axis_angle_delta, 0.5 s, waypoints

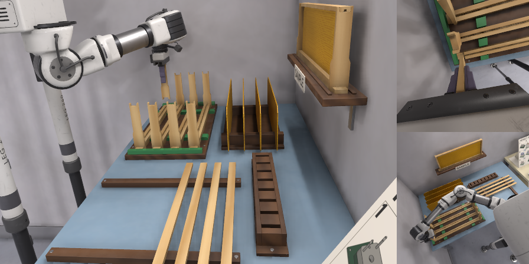R 370 591 149, 0 0 -100, 0 -100 0, 9. Base. Camera 714 -818 458, -14 92 -36, 99 12 -7

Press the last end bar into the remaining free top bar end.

position: 0.2 -0.3 -3.2; rotation: -0.55 -0.03 -0.83 0.2; gripper: 0.0
base: 0.0 0.0 0.0
